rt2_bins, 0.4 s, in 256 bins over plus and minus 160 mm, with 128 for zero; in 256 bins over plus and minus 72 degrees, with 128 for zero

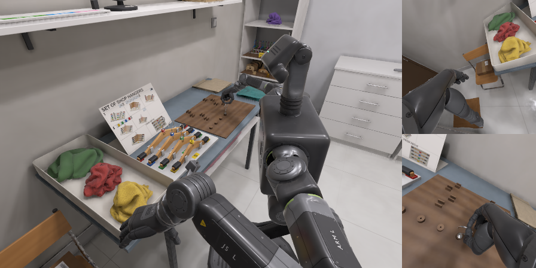R 261 -758 97, 9 21 -97, 92 -40 0, 0, tips 18 38 106, 19 52 108, 6 43 71, -10 40 63, -21 39 57. L 354 381 295, 0 0 -100, -100 0 0, 96, tips 15 12 123, 21 -106 124, 4 -106 125, -13 -107 122, -28 -104 102. Base. Camera 186 653 806, 15 -81 -57, -98 -18 0

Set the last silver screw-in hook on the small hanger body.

0 140 170 154 128 128 136 254 128 128 128 128 128 128 128 128 125 128 128 125 128 128 126 128 128 128 128 128 128 0 128 128 128 128 128 128 128 128 128 128 128 128 128 128 128 128 128 128
